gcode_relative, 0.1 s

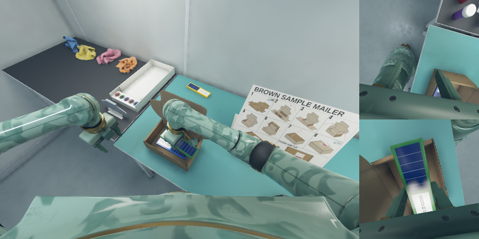R 354 7 131, 1 -1 -100, -80 60 -1, 51. L 336 275 171, 1 0 -100, 88 -48 1, 71. Base. Head 0 55. Camera 98 0 667, 57 0 -82, 0 -100 0

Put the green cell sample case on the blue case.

T1 G91 G1 X7.0 Y6.1 Z-12.4 A-0.1 B0.0 C1.6 S41.9
